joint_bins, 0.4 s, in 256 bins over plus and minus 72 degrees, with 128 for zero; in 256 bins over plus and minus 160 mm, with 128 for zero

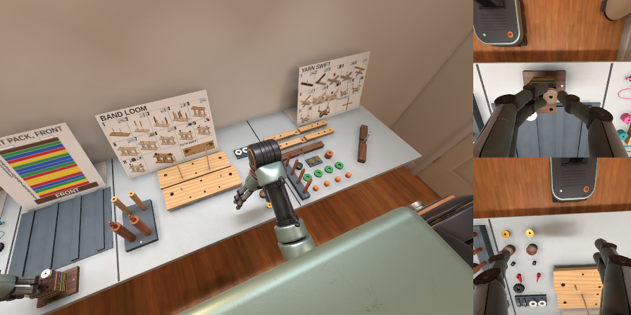R joints -1 -6 116 -6 -115 -93, 393 -216 135, 0 0 -100, 0 100 0, 126, tips 0 -75 146, 12 74 147, -12 74 147. L joints -9 53 95 52 -84 -90, 384 497 101, 0 0 -100, 6 100 0, 13, tips 0 16 145, 12 -14 146, -12 -15 146. Torso joints 887. Base. Camera 120 -26 787, 56 -23 -80, -38 -92 0

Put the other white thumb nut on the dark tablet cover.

128 128 128 128 128 128 255 128 128 128 128 128 128 128 128 128 129 127 127 127 127 44 0 128 130 129 128 127 129 128 128 128 128 128 128 128
